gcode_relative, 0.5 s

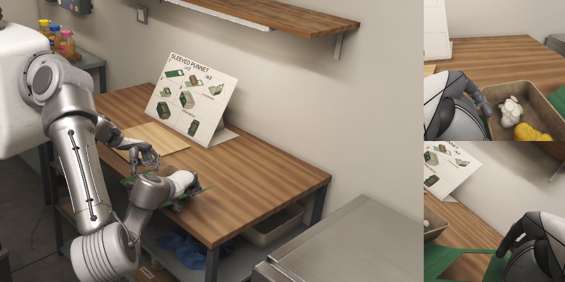R 388 -355 94, 48 -1 -88, 88 -2 48, 29, tips 15 19 122, 17 82 123, 7 47 80, -11 44 71. L 463 -135 54, -11 -56 -82, -98 18 1, 28, tips 15 -20 121, 17 -81 123, 7 -47 80, -11 -44 71. Base. Camera -560 -1036 903, 74 48 -47, 57 -82 6

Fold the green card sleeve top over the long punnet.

T1 G91 G1 X13.3 Y65.5 Z52.1 A0.0 B0.0 C0.0 S27.7
T1 M100 (thumb) 0.1 0.9 1.1
T2 G91 G1 X0.0 Y0.0 Z0.0 A0.0 B0.0 C0.0 S30.3
T2 M100 (index) 0.1 -1.0 0.6
